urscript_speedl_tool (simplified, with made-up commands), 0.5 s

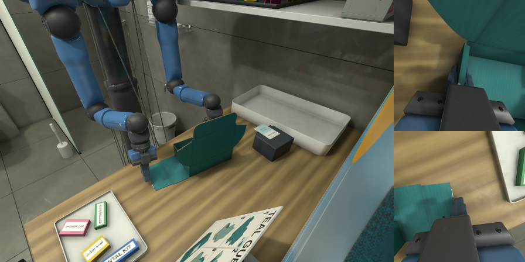R -200 638 514, 6 93 -35, -85 -13 -51, 0. L 124 647 689, 26 85 -45, -86 0 -51, 15. Base. Camera 668, 0 62 79, 100 0 0

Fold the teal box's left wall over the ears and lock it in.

right: speedl(in_tool([0.002, -0.002, 0.002, 0.00, 0.00, 0.00]), a=5)
right: rq_move(245)
left: speedl(in_tool([0.000, 0.000, 0.000, 0.00, 0.00, 0.00]), a=5)
left: rq_move(220)
set_base([0.000, 0.000, 0.000])
